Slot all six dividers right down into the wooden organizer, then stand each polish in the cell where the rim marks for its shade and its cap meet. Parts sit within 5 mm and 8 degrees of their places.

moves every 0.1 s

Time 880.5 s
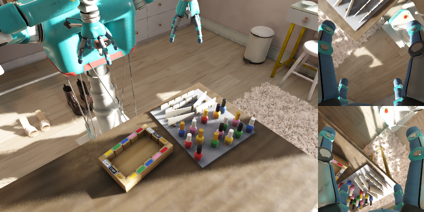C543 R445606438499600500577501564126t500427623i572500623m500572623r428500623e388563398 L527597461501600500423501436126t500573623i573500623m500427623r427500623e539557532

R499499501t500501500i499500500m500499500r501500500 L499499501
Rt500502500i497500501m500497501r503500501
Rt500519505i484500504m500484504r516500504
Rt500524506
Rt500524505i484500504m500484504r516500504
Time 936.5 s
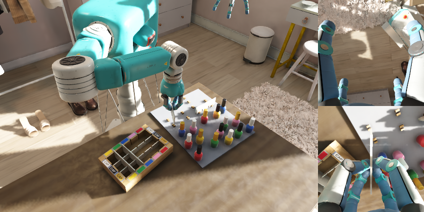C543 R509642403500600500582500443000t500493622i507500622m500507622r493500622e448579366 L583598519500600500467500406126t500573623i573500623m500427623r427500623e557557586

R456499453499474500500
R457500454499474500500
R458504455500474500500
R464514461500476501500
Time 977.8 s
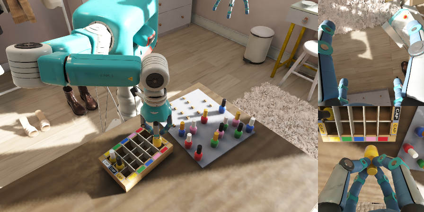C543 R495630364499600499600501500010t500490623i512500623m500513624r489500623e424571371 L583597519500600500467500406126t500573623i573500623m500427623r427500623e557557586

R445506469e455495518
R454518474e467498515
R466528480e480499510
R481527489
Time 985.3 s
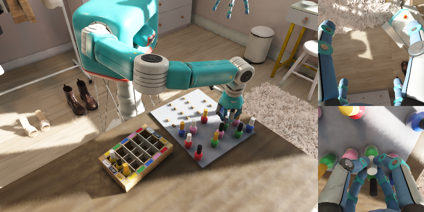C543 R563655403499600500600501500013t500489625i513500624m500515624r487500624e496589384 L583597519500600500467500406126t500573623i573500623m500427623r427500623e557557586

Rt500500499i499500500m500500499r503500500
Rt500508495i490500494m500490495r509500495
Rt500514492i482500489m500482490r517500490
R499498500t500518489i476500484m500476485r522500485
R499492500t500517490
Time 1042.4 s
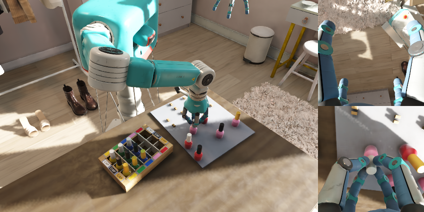C543 R532655399499600500600501500013t500488624i513500624m500514624r487500623e471576372 L583598519500600500467500406126t500573623i573500623m500427623r427500623e557556586

Rt500503498i495500497m500494497r504500498
R499499500t500509494i487500492m500485491r513500492
Rt500514490i479500486m500478484r520500486
Rt500516490i478500486m500477484r522500486
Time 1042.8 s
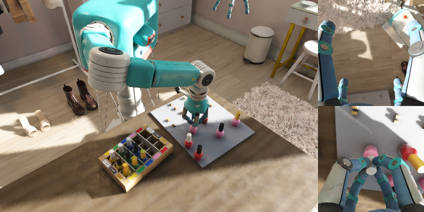C543 R532655399499600500600501500010t500488623i512500623m500512623r488500622e471576372 L583598519500600500467500406126t500573623i573500623m500427623r427500623e557556586

R499495500r521500487
R499490500t500515491m500478486
R496481500r520500488
R491471498
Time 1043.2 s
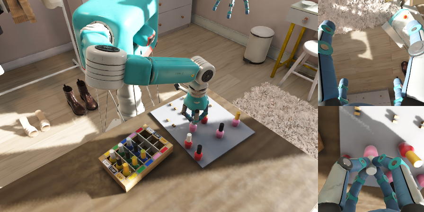C543 R531650399500600500600500500010t500489623i512500623m500512623r488500622e470575371 L583598519500600500467500406126t500573623i573500623m500427623r427500623e557556586

R478468494
R459472488
R446481484
R441490483
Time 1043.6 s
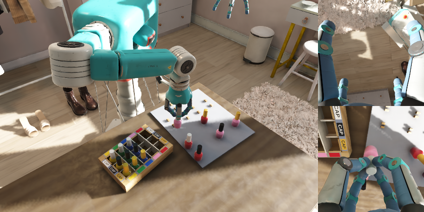C543 R513640394500600500600500500010t500489623i512500623m500512623r488500622e451571369 L583597519500600500467501406126t500573623i573500623m500427623r427500623e557556586

R441496482
R440498482
R443500483
R449502485
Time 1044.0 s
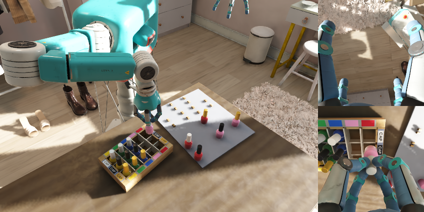C543 R488640387500600500600500500010t500489623i512500623m500512623r488500622e422572371 L583597519500600500467501406126t500573623i573500623m500427623r427500623e557556586

R462505488e458506514
R478507493
R491506497
R497503499
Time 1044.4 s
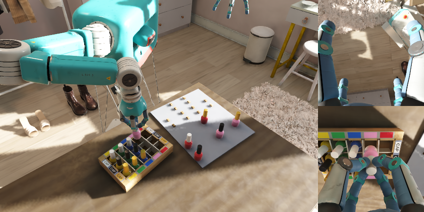C543 R480643385500600500600500500010t500489623i512500623m500512623r488500622e410573376 L583597519500600500467501406126t500573623i573500623m500427623r427500623e557557586

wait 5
R500499500
hold
hold
hold
R500501501
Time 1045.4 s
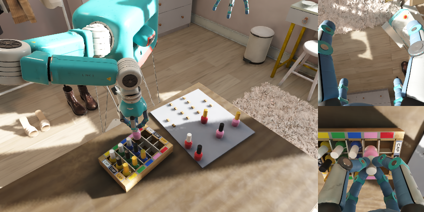C543 R480643384499600500600501500010t500489623i512500623m500512623r488500622e410573376 L583597519500600500467500406126t500573623i573500623m500427623r427500623e557557586

R500504501501500500500
R499506500
R499508500
R499511500
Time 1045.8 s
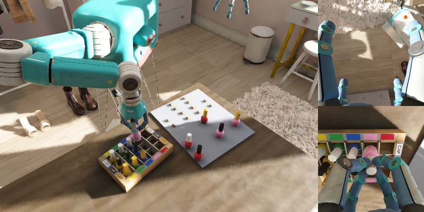C543 R480646385499600501600501500010t500489623i512500623m500512623r488500622e411573376 L583597519500600500467500406126t500573623i573500623m500427623r427500623e557557586

R500513500
R500514500
R499513500
R499511500
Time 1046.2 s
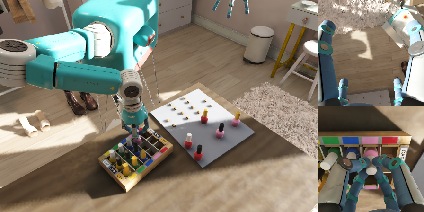C543 R480653385499600501600501500010t500489623i512500623m500512623r488500622e413573374 L583597519500600500467500406126t500573623i573500623m500427623r427500623e557557586

R499507500
R499503500
hold
hold
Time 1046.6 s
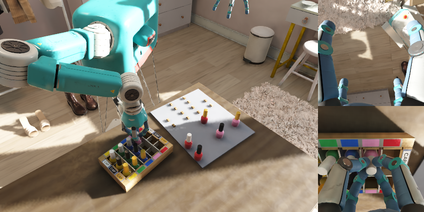C543 R480655385499600501600501500011t500488623i512500623m500513623r488500623e414573374 L583597519500600500467500406126t500573623i573500623m500427623r427500623e557557586

Rt500508496i489500494m500488494r511500495
Rt500499500i499500500m500499500r501500500
Rt500498500i501500500m500501500r499500500
Rt500497500i503500500m500503500r497500500
Rt500497499i503500499m500503499r497500499
Rt500494500i507500500m500507500r493500500
Rm500506500
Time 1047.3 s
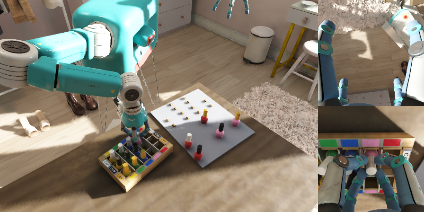C543 R480655385499600501600501500021t500483623i517500623m500517623r483500622e414573374 L583597519500600500467500406126t500573623i573500623m500427623r427500623e557557586

hold
Rt500498500
hold
R500496500
R500490500
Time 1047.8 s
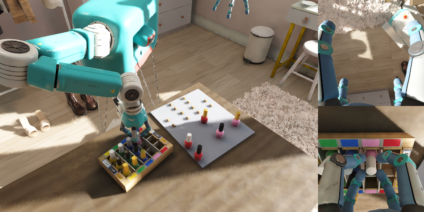C543 R480654385499600501600501500027t500480623i521500623m500521623r479500623e414573374 L583597519500600500467500406126t500573623i573500623m500427623r427500623e557557586

R503482501
R510475502
R524474504
R541480506
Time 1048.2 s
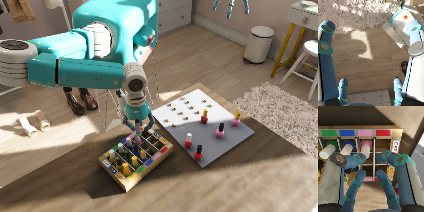C543 R485645385500600501600500500027t500480623i521500623m500521623r479500623e417573373 L583597519500600500467501406126t500573623i573500623m500427623r427500623e557557586

R553487508
R558493509e562496490
R558497510499500500500e564495496
R558498509
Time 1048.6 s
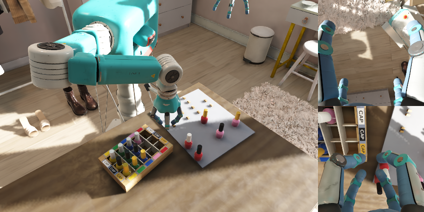C543 R509642388499600500600501500027t500480623i521500623m500521623r479500623e443571368 L583597519500600500467501406126t500573623i573500623m500427623r427500623e557557586

R558499509
R558499509
R558499510
R558499510e555505519
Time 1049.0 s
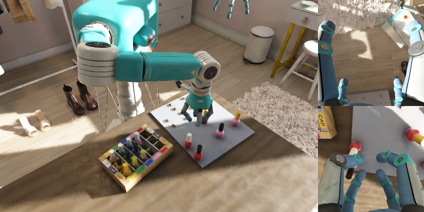C543 R535642391499600500600501500027t500480623i521500623m500521623r479500623e469573372 L583598519500600500467501406126t500573623i573500623m500427623r427500623e557557586

R554502509e549506521
R547507507e543510521
R534511505
R517512502
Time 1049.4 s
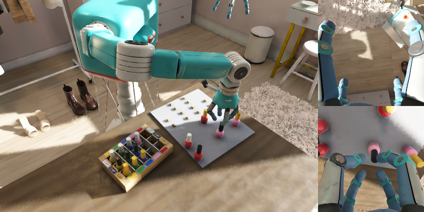C543 R556646394498600501600502500027t500480623i521500623m500521623r479500623e488577380 L583598519500600500467500406126t500573623i573500623m500427623r427500623e557557586

R505509501499500499500
hold
hold
hold
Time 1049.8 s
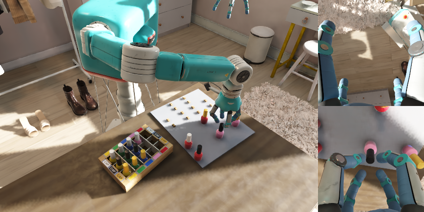C543 R557649394499600500600501500027t500480623i521500623m500521623r479500623e489578381 L583597519500600500467500406126t500573623i573500623m500427623r427500623e557557586

hold
hold
R498498500
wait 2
R499498500
hold
R499499500
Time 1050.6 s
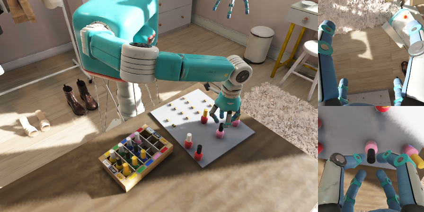C543 R557648394499600500600501500027t500480623i521500623m500521623r479500623e489578381 L583598519500600500467500406126t500573623i573500623m500427623r427500623e557557586

R499506501
R499513501
R499515500
R499512500
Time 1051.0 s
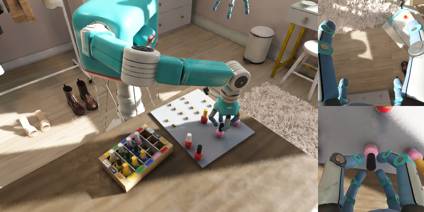C543 R557654394499600500600501500027t500480623i521500623m500521623r479500623e489580380 L583598519500600500467500406126t500573623i573500623m500427623r427500623e557557586

R499506500
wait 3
Rt500504500i495500500m500495500r504500500
hold
Rt500504500i495500500m500495500r504500500
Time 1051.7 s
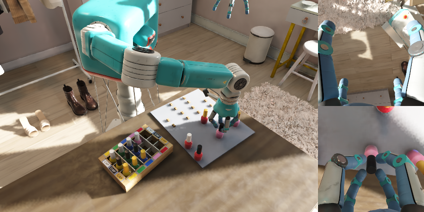C543 R557655394499600500600501500022t500482623i518500623m500518623r481500623e490581380 L583598519500600500467500406126t500573623i573500623m500427623r427500623e557557586

Rt500504500i495500500m500494500r505500500
Rt500504500i495500500m500494500r505500500
Rt500504500i495500500m500494500r505500500
Rt500504500i494500499m500494499r505500500
